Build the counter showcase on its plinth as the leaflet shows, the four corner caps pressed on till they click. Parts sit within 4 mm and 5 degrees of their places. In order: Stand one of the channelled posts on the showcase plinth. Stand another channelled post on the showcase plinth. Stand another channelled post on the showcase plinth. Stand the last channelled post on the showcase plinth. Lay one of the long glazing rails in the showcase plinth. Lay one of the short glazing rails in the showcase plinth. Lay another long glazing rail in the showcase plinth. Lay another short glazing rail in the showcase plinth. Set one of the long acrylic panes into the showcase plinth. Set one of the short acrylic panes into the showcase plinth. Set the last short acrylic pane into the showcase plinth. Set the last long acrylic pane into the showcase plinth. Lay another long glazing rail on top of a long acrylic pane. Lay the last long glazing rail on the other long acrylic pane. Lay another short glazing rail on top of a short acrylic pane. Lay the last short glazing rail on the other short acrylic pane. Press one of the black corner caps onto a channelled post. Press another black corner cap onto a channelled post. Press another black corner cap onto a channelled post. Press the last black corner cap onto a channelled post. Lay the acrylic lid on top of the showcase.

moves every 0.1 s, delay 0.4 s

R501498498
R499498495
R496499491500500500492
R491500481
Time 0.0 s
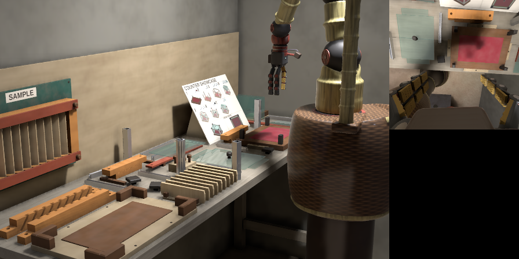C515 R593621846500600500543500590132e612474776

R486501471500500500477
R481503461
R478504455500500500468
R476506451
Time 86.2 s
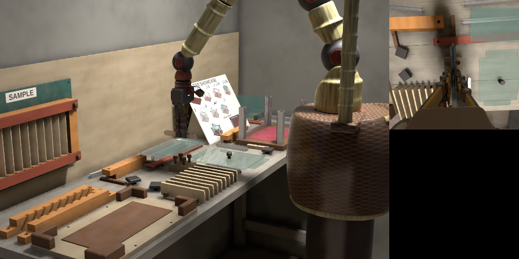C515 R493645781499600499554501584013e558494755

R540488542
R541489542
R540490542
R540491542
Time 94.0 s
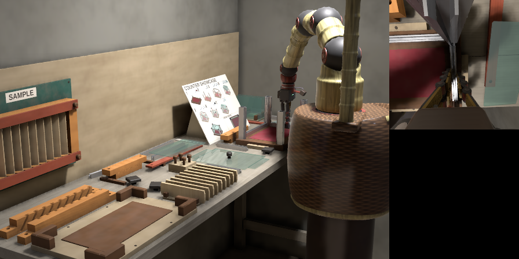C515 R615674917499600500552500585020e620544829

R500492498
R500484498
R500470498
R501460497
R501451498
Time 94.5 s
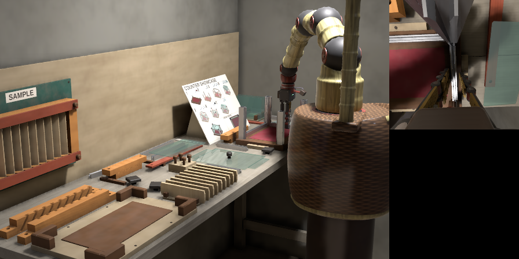C515 R615674917499600500552500585028e620544829

R501447498
R501445499
R500446499
R500449499
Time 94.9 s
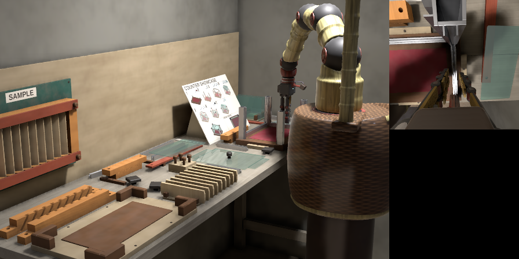C515 R615659916499600501552500585028e620533826

R501453497499500500495
R503462494
R506472490
R508486484
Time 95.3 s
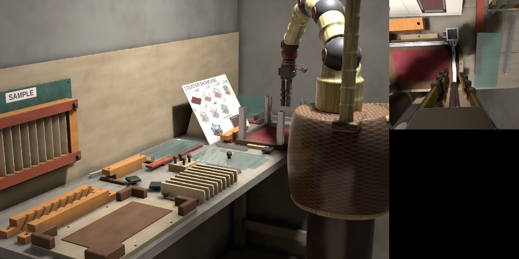C515 R615641917499600501552500585028e621520822

R509496481
R507503482500499500500
R505504487
R503503493
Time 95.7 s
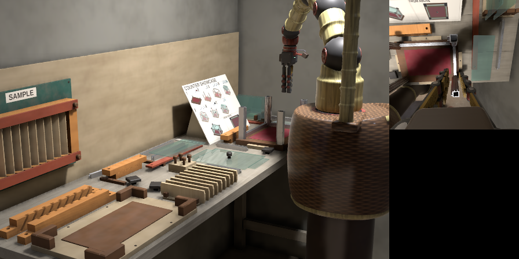C515 R617627914499600500552500585023e622511817

hold
hold
R500498498
hold
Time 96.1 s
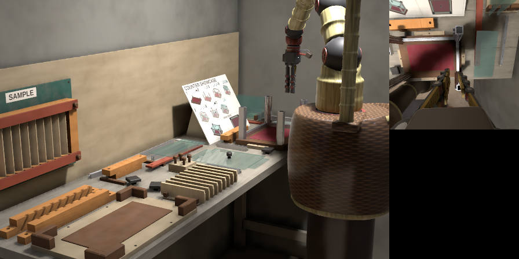C515 R619629908499600500551500586023e623508815

hold
hold
R501498498
hold
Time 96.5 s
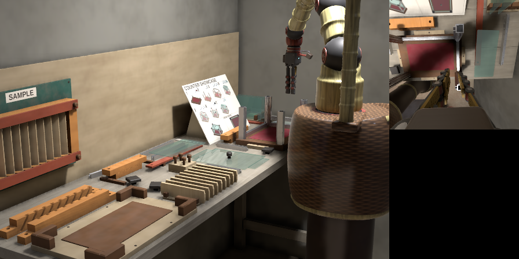C515 R619629908499600500551500586023e623508815

hold
B500498500
B501492500
B503484500
R501499500 B505474500
B506466500
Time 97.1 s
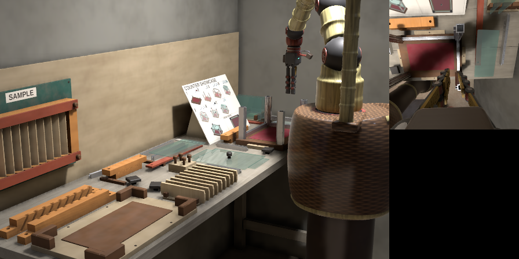C515 R619629908499600500551500586023e623508815

B507458500
B508453500
B509448500
B510444501
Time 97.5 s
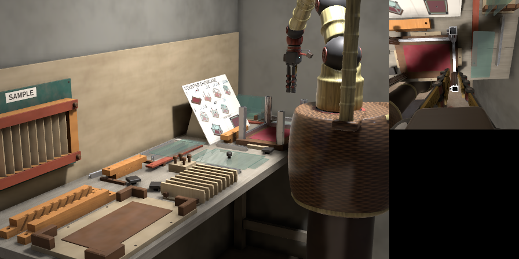C515 R621629918499600500551500586023e625509825

B510441501
B510441500
B510442500
B509444500
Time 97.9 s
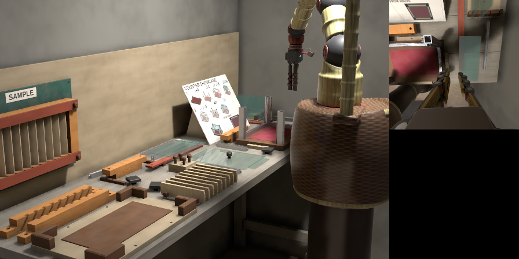C515 R628629941499600500551500586023e631508845

B509448500
B508453500
B507460500
B505467500
